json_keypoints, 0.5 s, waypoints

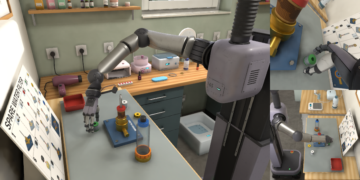R 568 -180 39, 0 0 -100, 54 84 0, 63, tips 12 2 105, 20 77 105, 5 77 105, -9 34 55. Base. Camera 652 501 533, -33 -83 -45, -93 37 -1
{"arm": {"points": [567.9, -179.9, 159.1, 545.6, -214.7, 39.1, 590.5, -144.9, 39.2], "thumb": [12.1, 1.6, 104.8], "index": [20.3, 77.2, 105.0], "middle": [4.9, 77.3, 105.1], "ring": [-8.6, 33.8, 55.1]}, "base": [0.0, 0.0, 0.000]}

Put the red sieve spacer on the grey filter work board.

{"arm": {"points": [537.7, -164.3, 299.6, 520.6, -202.2, 179.6, 555.0, -126.4, 179.6], "thumb": [12.1, 1.0, 104.6], "index": [20.2, 77.2, 104.9], "middle": [4.9, 77.3, 105.0], "ring": [-8.6, 33.8, 55.3]}, "base": [-0.1, -0.1, 0.000]}
